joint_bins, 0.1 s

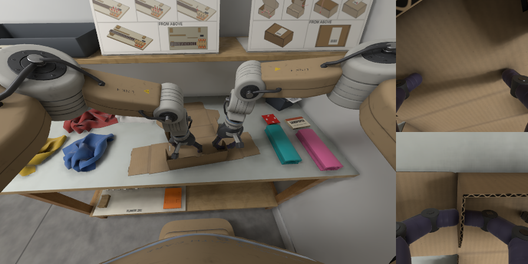R joints 102 13 -109 89 -70 12 70, 409 -129 842, -2 7 -100, -11 99 7, 0, tips 0 -10 129, 0 5 130. L joints 103 -5 -117 84 -59 -1 72, 438 26 818, 24 -8 -97, 30 95 0, 92, tips 0 54 145, 0 -54 146. Torso joints 443. Base. Head -3 49. Camera 103 -5 1309, 66 -3 -75, -5 -100 0

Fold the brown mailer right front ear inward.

129 133 132 145 127 122 139 0 128 128 128 128 128 128 128 128 128 128 128 128 128 156 128 128 128 128 127 128 128 128 128 128 128 128
